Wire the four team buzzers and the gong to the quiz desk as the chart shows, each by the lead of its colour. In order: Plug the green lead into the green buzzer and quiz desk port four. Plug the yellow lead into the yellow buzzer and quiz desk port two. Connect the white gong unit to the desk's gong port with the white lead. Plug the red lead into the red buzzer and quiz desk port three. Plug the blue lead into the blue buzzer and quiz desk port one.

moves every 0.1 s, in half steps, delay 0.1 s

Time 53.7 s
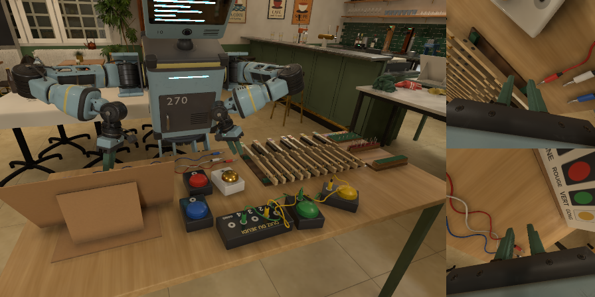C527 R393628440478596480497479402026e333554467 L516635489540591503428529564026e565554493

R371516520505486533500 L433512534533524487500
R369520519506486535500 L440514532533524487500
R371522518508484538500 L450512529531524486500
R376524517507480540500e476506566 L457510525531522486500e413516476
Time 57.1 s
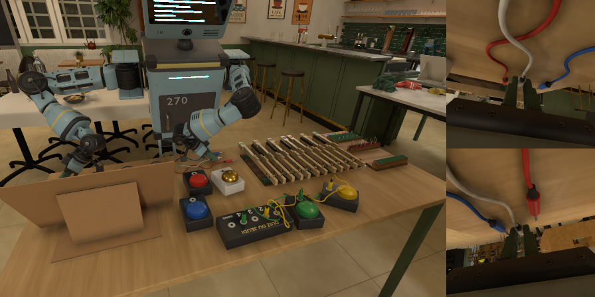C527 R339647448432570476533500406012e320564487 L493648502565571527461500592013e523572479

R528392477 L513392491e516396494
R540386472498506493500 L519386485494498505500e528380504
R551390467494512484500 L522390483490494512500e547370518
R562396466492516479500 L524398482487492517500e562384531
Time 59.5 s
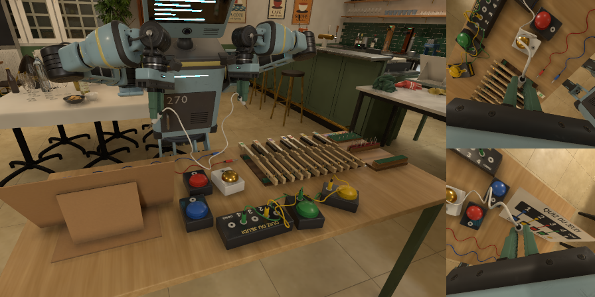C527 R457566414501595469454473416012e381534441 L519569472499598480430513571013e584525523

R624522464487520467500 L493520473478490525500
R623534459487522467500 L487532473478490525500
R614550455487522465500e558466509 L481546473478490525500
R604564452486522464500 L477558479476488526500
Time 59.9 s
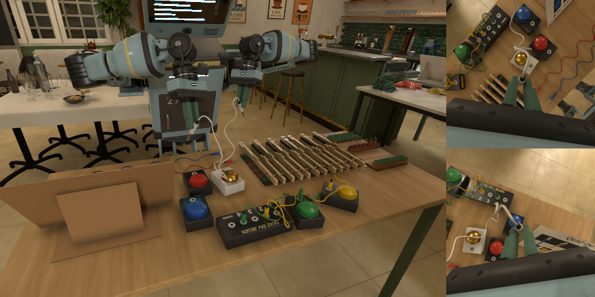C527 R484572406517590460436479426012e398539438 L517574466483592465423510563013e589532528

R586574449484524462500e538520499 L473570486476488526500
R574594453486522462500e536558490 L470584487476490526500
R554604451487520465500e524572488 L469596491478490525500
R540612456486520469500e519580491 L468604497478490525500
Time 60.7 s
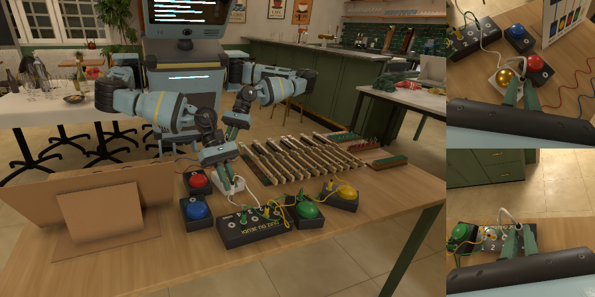C527 R508611388536571439414501449013e414556438 L505612462464571439414500551013e594562530

R502560488 L489558503
R501548496 L491544503
R501528498 L495526503
hold
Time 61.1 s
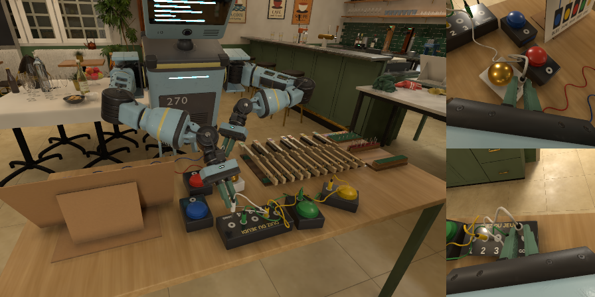C527 R509623386536570439414500449013e417565439 L502623463464571439414500551013e592572528

hold
R498500501 L500500500
hold
hold
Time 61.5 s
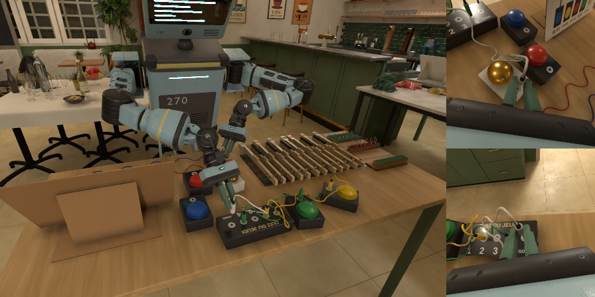C527 R509624386536570439414500449013e417566439 L502624463464571439414500551013e592573528

R499506502498500499500 L499506502499500502500
R496514505496500499500 L501514504
R496520505 L501520504
R500520500e501506502 L499520502
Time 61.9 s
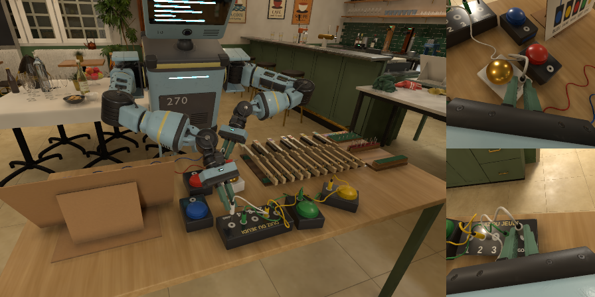C527 R508626387537569438414500449013e417567439 L502626463463570439414500551013e592574529

R500520500e506504502 L498516499
R500516500 L500512500
R500514500 L500512500502500501500
R500512500 L500512500
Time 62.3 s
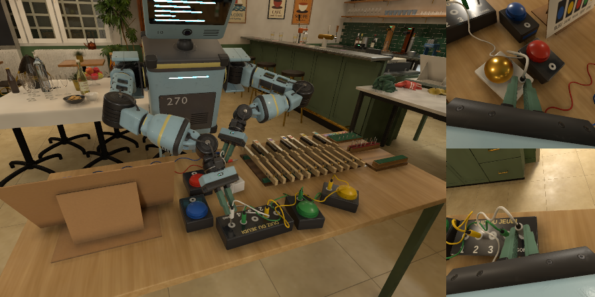C527 R508630387537569438414500449013e417569439 L502629463463570439414500551013e591576529

hold
hold
R499506502502500501500
hold
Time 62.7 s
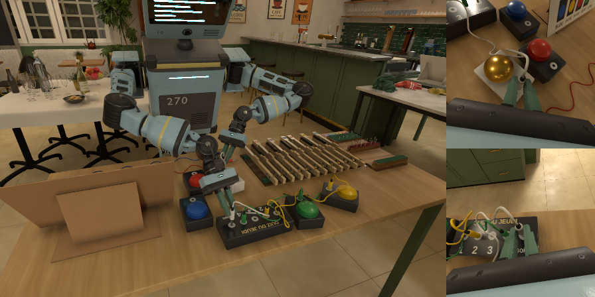C527 R509631387537568437414500449013e417570439 L502630463463570439414499551013e591577529

hold
L499500502
R499502502 L499504502
R499508502 L499510502e499498498
R499512502 L499512502
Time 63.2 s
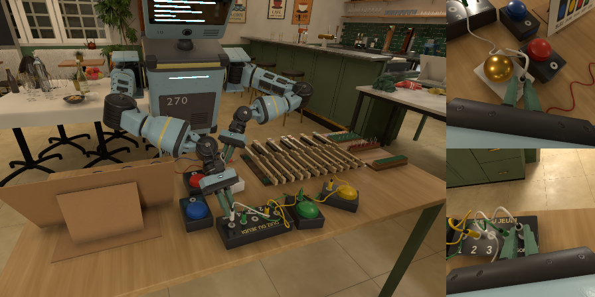C527 R509632387537569438414500449013e418570440 L502631463463570439414500551013e591577529

R499512502 L499512502
R499514502 L499514502
R499516502 L499516502
R500518500 L499516502
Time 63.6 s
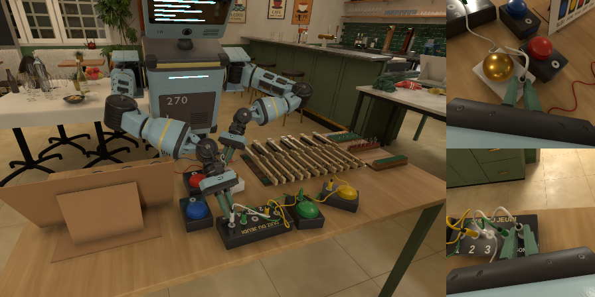C527 R509634387537568437414500449013e418571440 L502633463463570439414500551013e591578529

R500516500 L499514502
R500518500 L500518500
R500522500 L500522500
R500526500 L500526500
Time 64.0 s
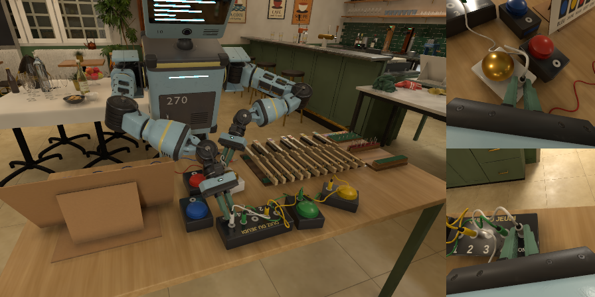C527 R509635387537568437414500449013e418573440 L502634463463569438414500551013e591579529

R499530502 L499528502
R499528502 L499524502
R499524502 L499520502
R499520502 L501520502
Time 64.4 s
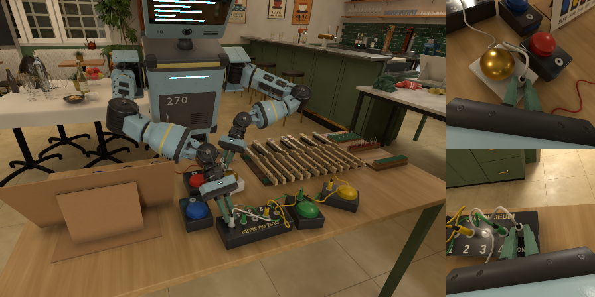C527 R509637387537568437414500449013e418574441 L502637463463569438414500551013e590581530

hold
R499518502 L501518502
R499514502 L501514502
R498510501 L501508502
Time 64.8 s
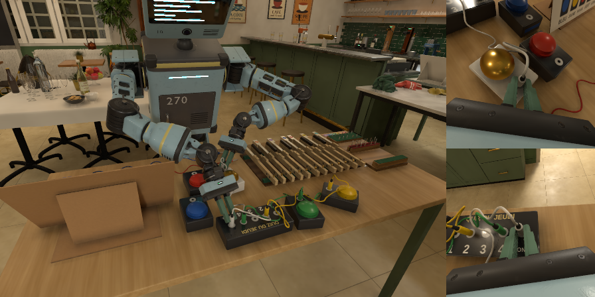C527 R509637387538568436414500449013e419575441 L502637463463569438414500551013e590581530

R498504501 L501504502
R498500501 L501498502
R498498501
L501496502
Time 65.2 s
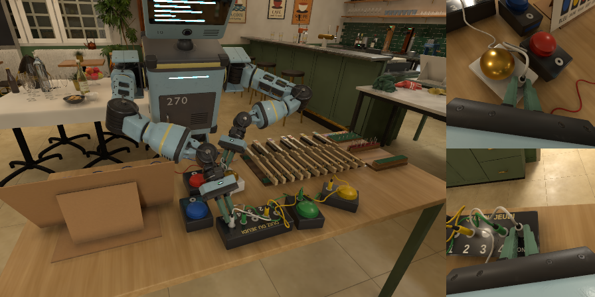C527 R509637387537568437414500449013e418575440 L502637463463570439414499551013e590581530

hold
hold
R499498502500500500500 L499500502500500500500
hold
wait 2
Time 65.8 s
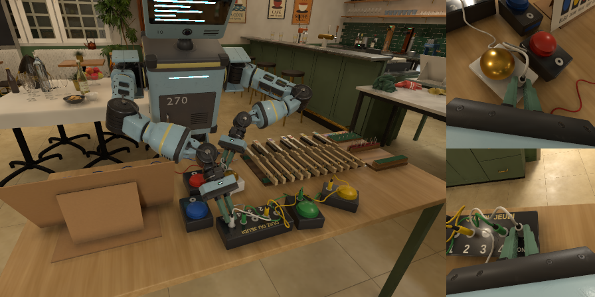C527 R509637387537569438414500449013e418574441 L502637463463570439414499551013e590581529

R500500500
hold
hold
hold
L500500500
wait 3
R500500500500500500513 L500500500500500500513
hold
hold
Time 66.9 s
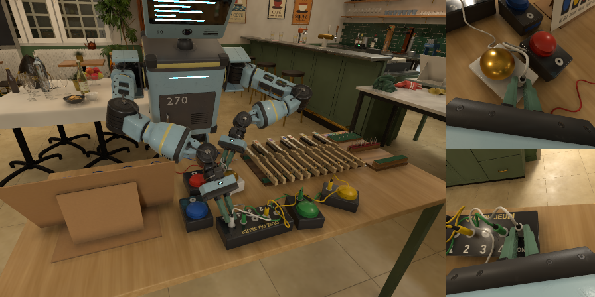C527 R509637387537569438414500449020e418574441 L502637463463570439414499551020e590581529

hold
hold
R493492508 L503494505
R486480519 L509486513
R473464536 L514474523
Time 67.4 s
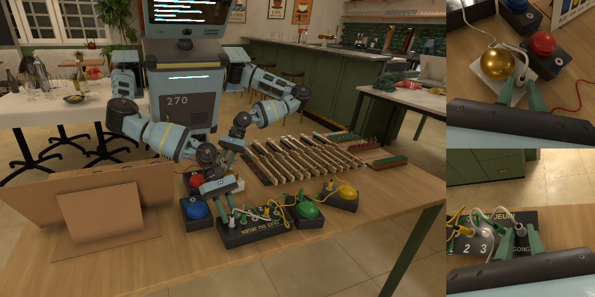C527 R508637387537569438414500449026e418574440 L502636463463570439414499551026e591580530

R454454551 L521466533501500498500
R436450562503496509500e432452484 L525470537507504492500
R419454570508486523500e429436487 L523480536516508482500
R407462573514480531500e431432492 L520488531522512475500
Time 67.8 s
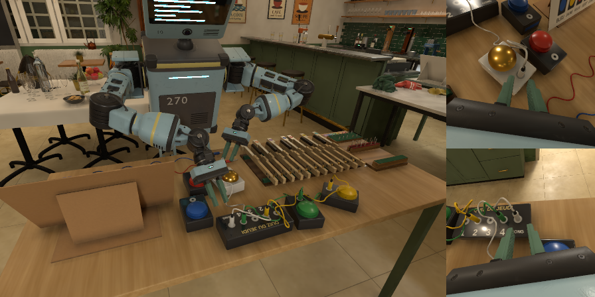C527 R499627398536570439415498448026e406567437 L506630470464572441415501552026e594575536

R399470572516478536500e430438498 L517496528523512473500
R393476570516478538500e432444505 L515500525523512471500
R390482567514478536500e428450510 L515500525523512471500
R387486564514480536500e431458513 L513504525525512472500
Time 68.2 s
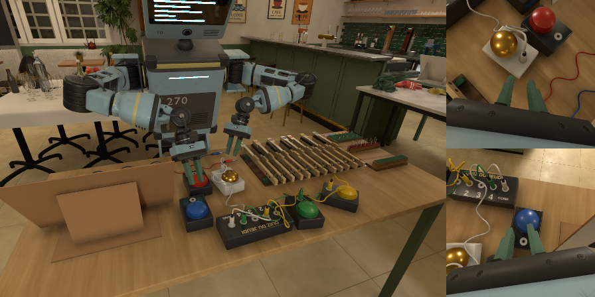C527 R475619415524585453428483433026e386551437 L511628477477588458421509561026e593564528

R382492561514480536500e430468517 L509508526524512474500
R380492554513480533500e427470522 L507506525523512473500e472474446
R377498549515480534500e423476527 L505510526523512471500e468476440
R376500544515482534500e426484530 L503510524523512471500
